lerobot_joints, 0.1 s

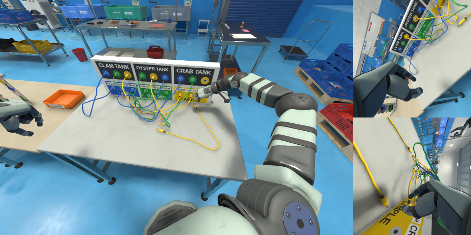R joints 115 60 54 71 29 -43 -152, 606 -369 894, 56 1 -83, 6 100 5, 11, tips 12 23 104, 13 56 105, 6 36 62, -9 34 55. L joints 171 -12 -36 112 -44 -25 -25, 474 279 1081, 9 18 -98, -91 42 -1, 11, tips 13 -23 104, 13 -56 105, 6 -36 63, -8 -34 56. Torso joints 627. Base. Head -22 48. Camera 127 -31 1359, 62 -25 -75, -37 -93 0
{"right_j1.pos": 114.7, "right_j2.pos": 59.9, "right_j3.pos": 54.0, "right_j4.pos": 70.7, "right_j5.pos": 29.3, "right_j6.pos": -43.1, "right_j7.pos": -152.2, "right_grip.pos": 13, "right_thumb_x.pos": 12.2, "right_thumb_y.pos": 23.0, "right_thumb_z.pos": 104.3, "right_index_x.pos": 12.7, "right_index_y.pos": 55.9, "right_index_z.pos": 105.0, "right_middle_x.pos": 5.6, "right_middle_y.pos": 36.4, "right_middle_z.pos": 62.5, "right_ring_x.pos": -8.7, "right_ring_y.pos": 33.7, "right_ring_z.pos": 55.2, "left_j1.pos": 170.9, "left_j2.pos": -11.6, "left_j3.pos": -36.2, "left_j4.pos": 111.9, "left_j5.pos": -43.6, "left_j6.pos": -24.6, "left_j7.pos": -25.5, "left_grip.pos": 13, "left_thumb_x.pos": 12.6, "left_thumb_y.pos": -22.8, "left_thumb_z.pos": 104.2, "left_index_x.pos": 12.6, "left_index_y.pos": -55.9, "left_index_z.pos": 105.4, "left_middle_x.pos": 5.7, "left_middle_y.pos": -36.4, "left_middle_z.pos": 62.6, "left_ring_x.pos": -8.2, "left_ring_y.pos": -33.9, "left_ring_z.pos": 55.6, "t1.pos": 627.3, "forward.pos": 0.0, "left.pos": 0.0, "turn_left.pos": 0.0, "pan.pos": -21.9, "tilt.pos": 48.0}

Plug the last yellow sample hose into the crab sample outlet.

{"right_j1.pos": 109.9, "right_j2.pos": 58.7, "right_j3.pos": 54.3, "right_j4.pos": 67.9, "right_j5.pos": 26.9, "right_j6.pos": -45.6, "right_j7.pos": -155.3, "right_grip.pos": 14, "right_thumb_x.pos": 12.4, "right_thumb_y.pos": 22.8, "right_thumb_z.pos": 104.3, "right_index_x.pos": 12.0, "right_index_y.pos": 55.9, "right_index_z.pos": 104.8, "right_middle_x.pos": 5.5, "right_middle_y.pos": 36.5, "right_middle_z.pos": 62.6, "right_ring_x.pos": -8.8, "right_ring_y.pos": 33.7, "right_ring_z.pos": 55.3, "left_j1.pos": 170.9, "left_j2.pos": -11.6, "left_j3.pos": -36.3, "left_j4.pos": 111.9, "left_j5.pos": -43.6, "left_j6.pos": -24.6, "left_j7.pos": -25.5, "left_grip.pos": 14, "left_thumb_x.pos": 12.1, "left_thumb_y.pos": -23.2, "left_thumb_z.pos": 104.2, "left_index_x.pos": 12.5, "left_index_y.pos": -56.0, "left_index_z.pos": 105.4, "left_middle_x.pos": 5.7, "left_middle_y.pos": -36.4, "left_middle_z.pos": 62.7, "left_ring_x.pos": -8.3, "left_ring_y.pos": -33.8, "left_ring_z.pos": 55.0, "t1.pos": 627.4, "forward.pos": 0.0, "left.pos": 0.0, "turn_left.pos": 0.0, "pan.pos": -21.9, "tilt.pos": 48.0}
